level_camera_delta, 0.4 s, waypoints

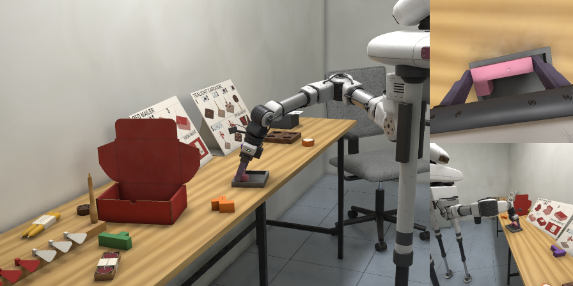R 62 603 1925, -37 93 7, 21 1 98, 99. Base. Camera 639, -1 25 97, 100 5 0

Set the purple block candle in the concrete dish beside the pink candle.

R501473505
